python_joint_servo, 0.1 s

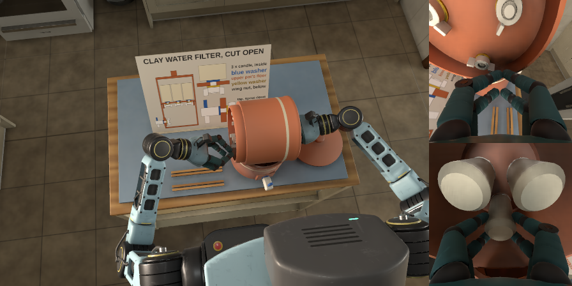R joints 13 45 -28 103 119 -64 16, 415 -77 1030, -2 97 -24, 100 0 -10, 35, tips 18 -25 130, 19 25 131, -19 24 130, -19 -24 130. L joints 4 25 -11 116 81 -88 36, 384 67 1012, -4 -85 -53, -100 -1 10, 0, tips 19 10 129, 19 -4 126, -19 -9 129, -19 7 129. Torso joints 793. Base. Camera 110 136 1941, 32 -4 -95, -13 -99 0
right.servo_j([0.234, 0.784, -0.483, 1.804, 2.069, -1.116, 0.281])
right.gripper.move(0.035)
right.move_thumb(0.018, -0.025, 0.130)
right.move_index(0.019, 0.025, 0.131)
right.move_middle(-0.019, 0.024, 0.130)
right.move_ring(-0.019, -0.024, 0.130)
left.servo_j([0.077, 0.434, -0.185, 2.020, 1.418, -1.533, 0.621])
left.gripper.move(0.000)
left.move_thumb(0.019, 0.010, 0.129)
left.move_index(0.019, -0.004, 0.126)
left.move_middle(-0.019, -0.009, 0.129)
left.move_ring(-0.019, 0.007, 0.129)
torso.move(0.793)
base.move(0.000, 0.000, 0.000)

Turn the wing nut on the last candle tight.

right.servo_j([0.236, 0.782, -0.484, 1.802, 2.070, -1.119, 0.280])
right.gripper.move(0.020)
right.move_thumb(0.017, -0.002, 0.122)
right.move_index(0.024, -0.011, 0.113)
right.move_middle(-0.014, -0.010, 0.114)
right.move_ring(-0.014, 0.010, 0.114)
left.servo_j([0.079, 0.433, -0.187, 2.018, 1.416, -1.532, 0.622])
left.move_thumb(0.019, -0.001, 0.122)
left.move_index(0.019, 0.008, 0.117)
left.move_middle(-0.019, 0.011, 0.117)
left.move_ring(-0.019, -0.013, 0.116)
